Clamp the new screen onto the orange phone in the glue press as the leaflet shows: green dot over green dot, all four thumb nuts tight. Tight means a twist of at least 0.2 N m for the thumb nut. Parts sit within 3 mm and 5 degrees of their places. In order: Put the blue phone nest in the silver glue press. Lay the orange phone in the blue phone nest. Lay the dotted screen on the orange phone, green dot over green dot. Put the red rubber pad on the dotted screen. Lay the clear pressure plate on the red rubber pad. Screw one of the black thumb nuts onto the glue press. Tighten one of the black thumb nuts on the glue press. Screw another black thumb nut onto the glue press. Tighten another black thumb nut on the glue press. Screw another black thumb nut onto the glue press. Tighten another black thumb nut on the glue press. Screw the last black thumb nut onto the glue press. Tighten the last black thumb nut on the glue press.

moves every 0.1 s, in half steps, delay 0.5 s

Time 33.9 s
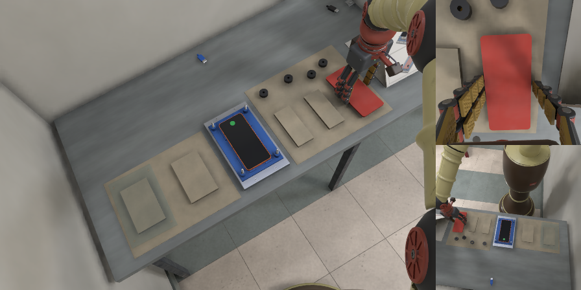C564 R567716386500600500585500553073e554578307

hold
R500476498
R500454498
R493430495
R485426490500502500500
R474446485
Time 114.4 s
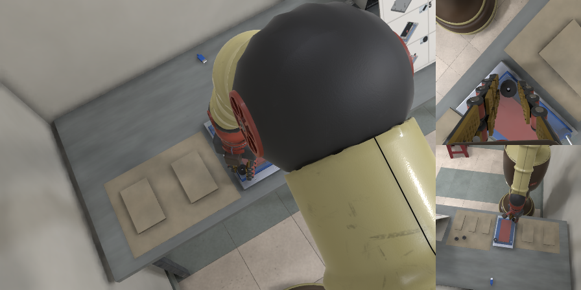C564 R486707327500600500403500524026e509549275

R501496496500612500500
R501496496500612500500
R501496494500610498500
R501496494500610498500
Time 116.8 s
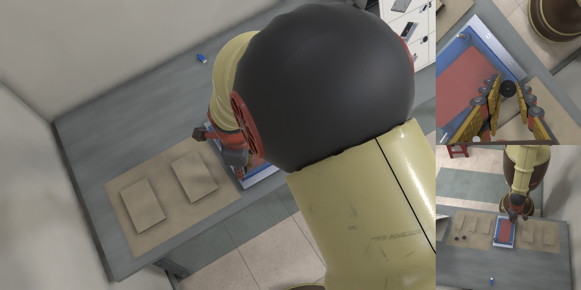C564 R487707327500600500473500404023e509549275

hold
R500496498500502500500
hold
hold
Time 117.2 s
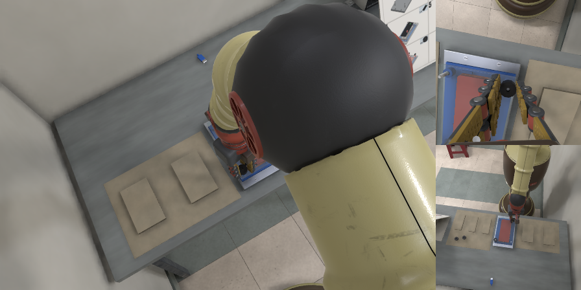C564 R487707327500600500423500436023e509549275

hold
hold
R501496496500466502500
R501496496500430502500
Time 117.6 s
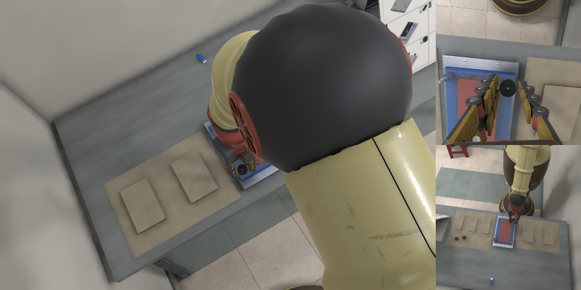C564 R486707327500600500420500440032e509549275

R501496496500408500500
R500496498500396500500
R500498498500390500500
R499498496500388502500
R501496496500388502500
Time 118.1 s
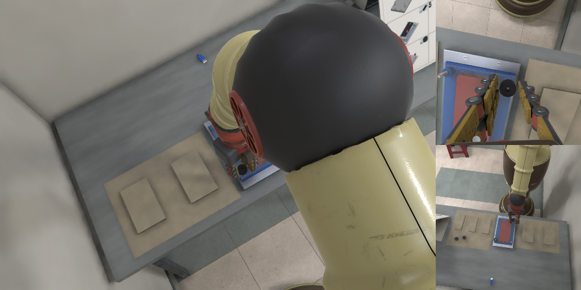C564 R486707327499600500431500428032e509549275

R502496498500388500500
R502496498500388500500
R499496496500388500500
R501496496500388502500
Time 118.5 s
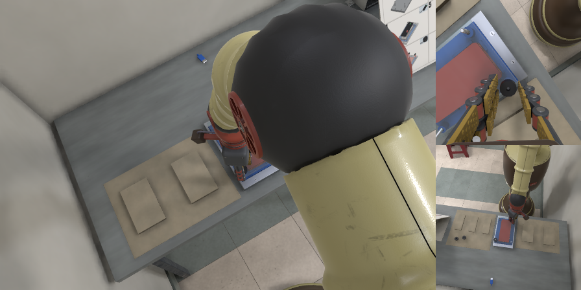C564 R486707327500600500501500400032e509549275

R501496496500388502500
R502496498500388500500
R502498498500388500500
R500498498500388500500
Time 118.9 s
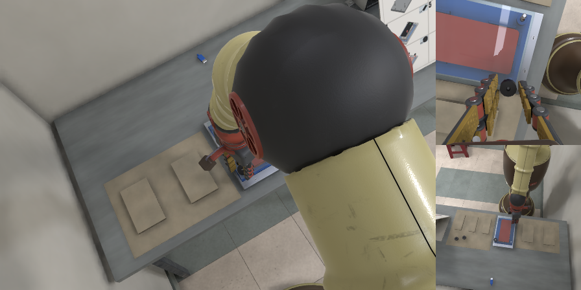C564 R486707327500600500575500434032e509549275

R502496498500388500500
R502496498500388500500
R502496498500390502500
R500496498500390502500
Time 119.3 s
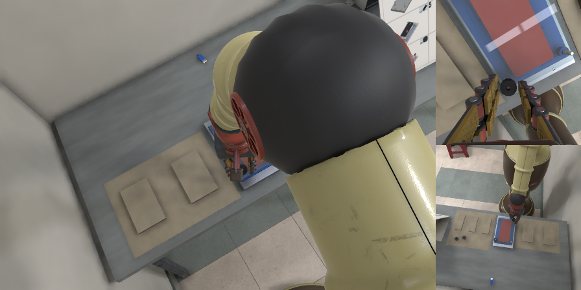C564 R487707327500600500599500512032e509549275

R500496498500388500500
R500498498500388500500
R500498498500388500500
R502496498500388502500
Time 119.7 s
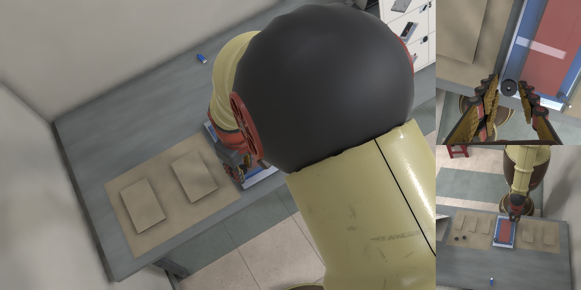C564 R487707327500600500557500582032e509549275

R502496498500388502500
R502496498500388502500
R500496498502394500485
R500496498502420500500
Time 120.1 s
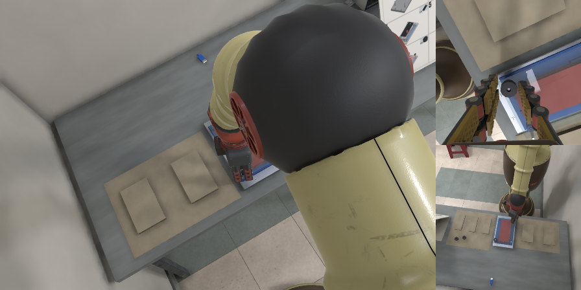C564 R487707327500600500478500598032e509550275

R499496496500456500500
R499496496500510500500
R502498498500558500500
R502498498500588500500
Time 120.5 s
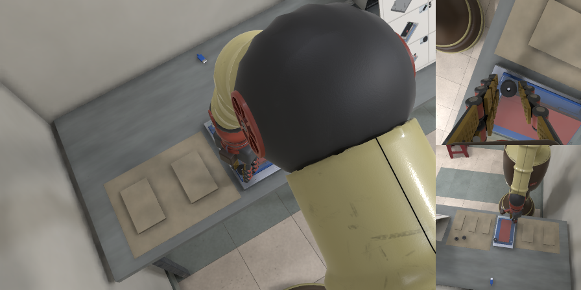C564 R487707327500600500413500549032e509550275

R502498498500604500500
R501498496500612500500
R501498496500612500490
R501498496500610500500
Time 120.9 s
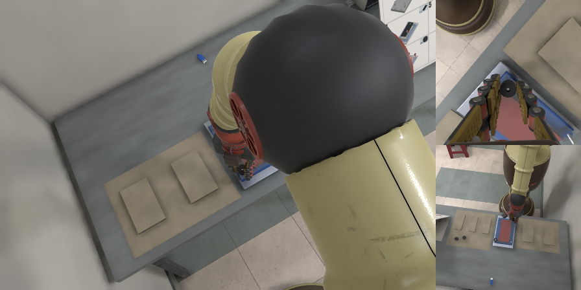C564 R486707327500600500406500535024e509549275

R501498496500610498500
R501498496500612498500
R501498494500612500500
R501498494500612500500
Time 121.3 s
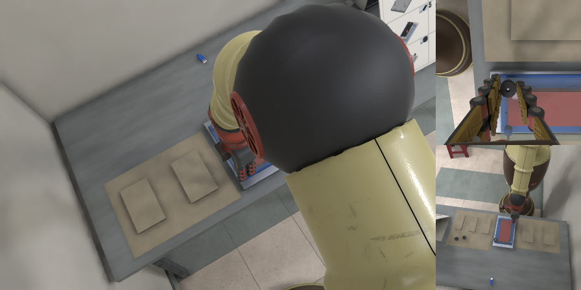C564 R486707327500600500457500591024e509549275

R501498494500612500500
R501498494500612500500
R499498494500610500500
R499498494500610498500
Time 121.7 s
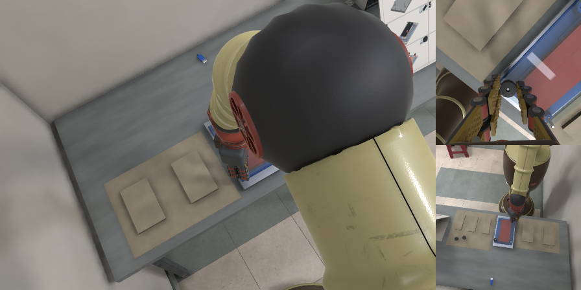C564 R487707327500600500538500592024e509549275

R499498494500612498500
R499498494500612500500
R499496494500612500500
R497496494500610500500
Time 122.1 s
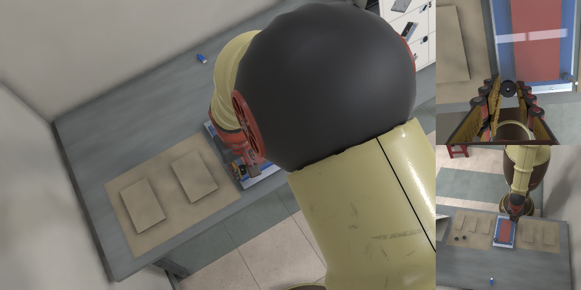C564 R487707327500600501594500534023e509549275

R497496496500610500500
R497496496500612500500
R497496496500612500500
R497496496500612500500
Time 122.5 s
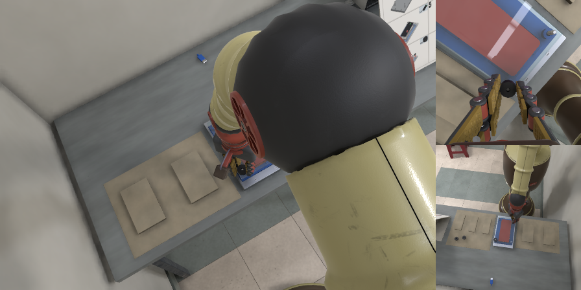C564 R487707327500600501588500453023e509549275

R497496496500610500500
R498496498500610500500
R498496498500606500500
R500496498500580500500
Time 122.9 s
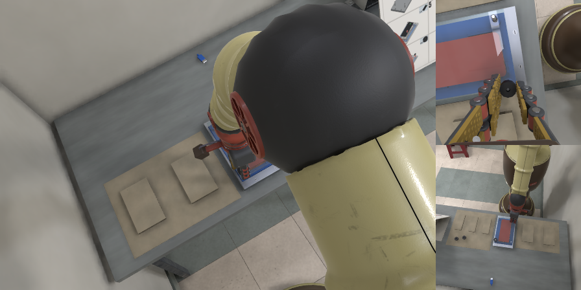C564 R487707327500600500525500403023e509549275

R500496498500550500515
R500496498500526500508
R500496498500512500500
R500496498500506500500
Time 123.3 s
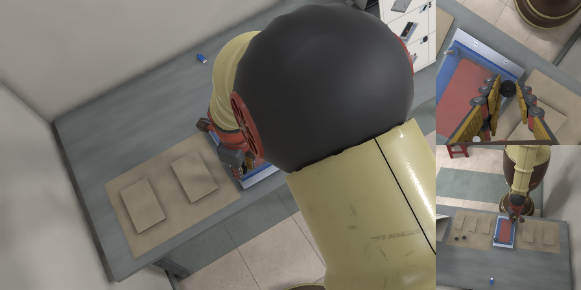C564 R487707327500600500446500416023e509550275

hold
hold
hold
hold
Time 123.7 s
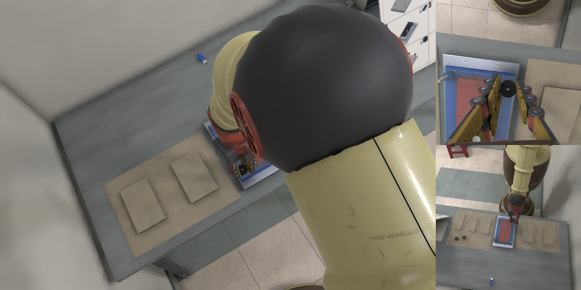C564 R487707327500600500421500438025e509550275

R500496498502466502500
R499496496500430502500
R501496496500408500500
R500498498500396500500
R500498498500390500500
R501496496500390500500
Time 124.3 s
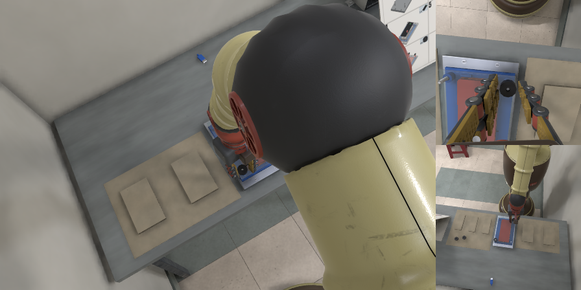C564 R486707327500600500420500440032e509550275

R501496496500390502500
R501496496500388502500
R502496498500388500500
R502496498500390500500
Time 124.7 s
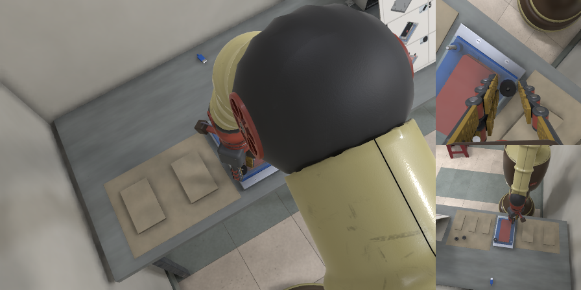C564 R486707327500600500471500404032e509550275

R500498498500390500500
R499498496500390500500
R501496496500388500500
R502496498500388500500
